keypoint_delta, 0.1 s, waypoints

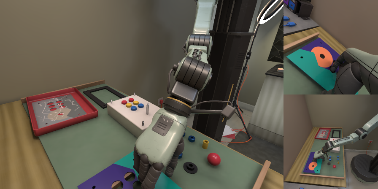R 50 334 252, -1 100 -1, -67 -2 -74, 41, tips 19 15 148, 20 97 150, 8 52 89, -13 49 79. Base. Camera 1166, 1 41 91, 100 -3 0

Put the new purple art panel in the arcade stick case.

R501500499495500496505501507t500504500i500494500m500500500 B500500500
